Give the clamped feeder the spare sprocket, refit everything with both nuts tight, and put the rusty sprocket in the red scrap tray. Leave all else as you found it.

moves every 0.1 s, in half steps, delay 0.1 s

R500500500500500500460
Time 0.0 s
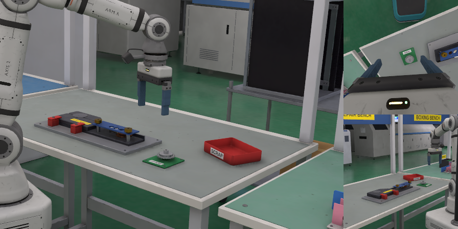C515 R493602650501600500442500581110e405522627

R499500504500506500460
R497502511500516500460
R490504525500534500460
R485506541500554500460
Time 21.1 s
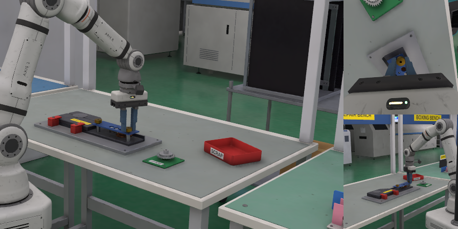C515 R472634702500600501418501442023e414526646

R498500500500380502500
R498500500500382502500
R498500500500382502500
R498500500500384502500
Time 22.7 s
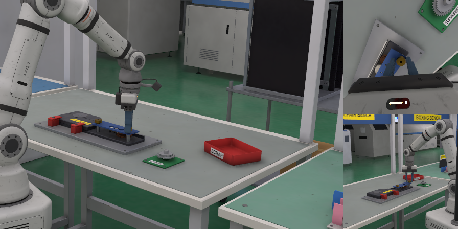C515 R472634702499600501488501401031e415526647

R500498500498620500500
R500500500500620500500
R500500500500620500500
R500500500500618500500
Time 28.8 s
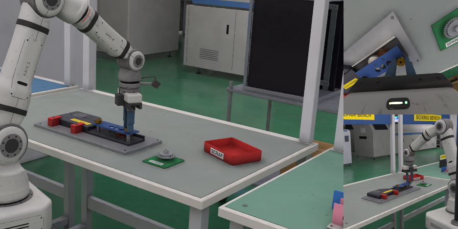C515 R472633702500600500546500411023e415526647

hold
R500502500500506502500
R500500500500532500500
R500500500500562500500
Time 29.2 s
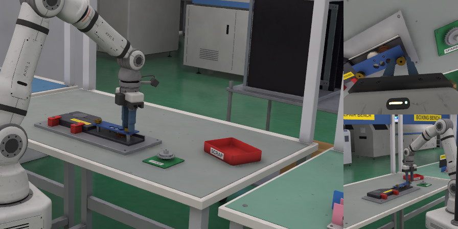C515 R472633702499600500553500415031e415526647

R500500498500592500500
R500500498498608500500
R500500500498618500500
R500500502500618498500
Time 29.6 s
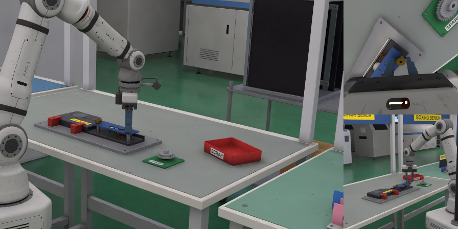C515 R472633702499600501499501400031e415526646

R500500500500620498500
R500498498500620500500
R500500500500620500500
R500500500498618500500
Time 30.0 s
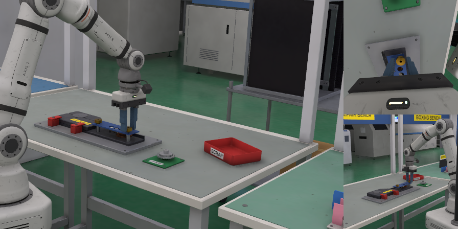C515 R472633702500600501425501434031e414526646

R500500500498618500500
R500500500500620500500
R500500500500620498500
R500498500500620500500
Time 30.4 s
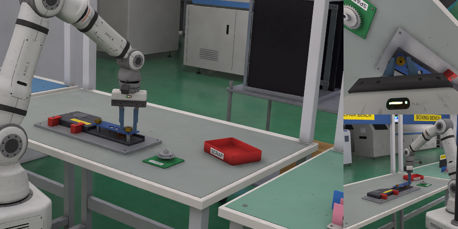C515 R472633702500600501401500510031e414526646

R500498500500618500500
R500500500500618500500
R500500500498620500500
R500500500498620500500
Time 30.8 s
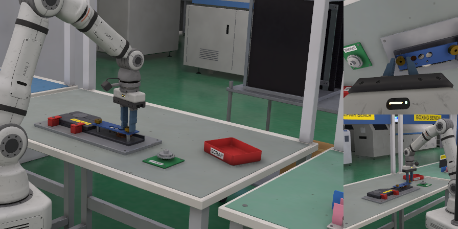C515 R472633702501600501440500580031e414526646

R500500498500620500500
R500500498500618498500
R500498500500618498500
R500500500500616500500
